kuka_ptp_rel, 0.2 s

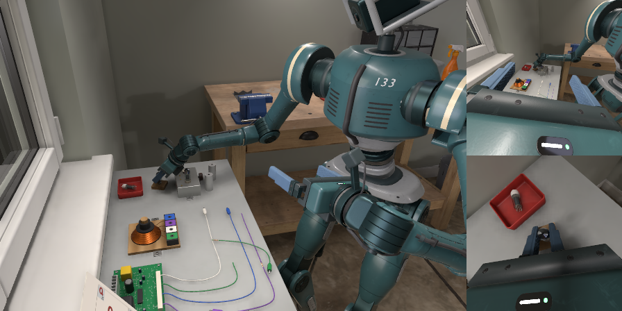R joints -10 32 22 88 6 -58 -136, 378 -628 38, 37 -55 -75, -83 -55 -1, 20. L joints 43 31 -25 92 127 -83 107, 445 80 402, -25 -97 -8, -94 26 -23, 110. Torso joints 433. Base. Camera 942 443 757, -59 -66 -47, -75 66 0

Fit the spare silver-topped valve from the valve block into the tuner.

R: PTP_REL {A1 -1.00, A2 1.03, A3 0.93, A4 3.14, A5 1.30, A6 -2.77, A7 -0.08}
R: GRIP(9.8)
